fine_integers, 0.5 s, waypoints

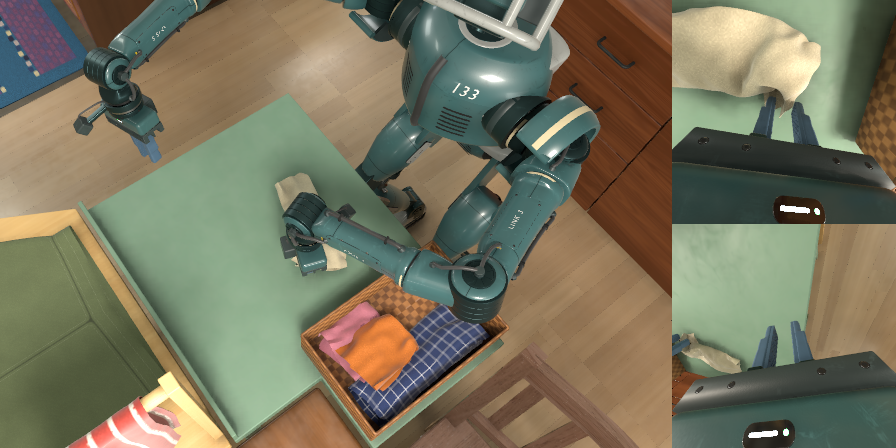R 587 -281 100, 0 26 -97, 25 -93 -25, 20. L 459 62 29, -1 0 -100, 34 94 0, 24. Base. Camera 734 437 1212, -28 -31 -91, -79 61 4
58735,-28120,10027,-28578,-3678,-466,2007,45885,6182,2938,-5352,-30903,7,2389,0,0,0

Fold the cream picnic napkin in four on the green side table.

58736,-28123,10021,-28578,-3678,-465,2007,46202,6069,3774,-5349,-30908,12,2588,-2,-2,0
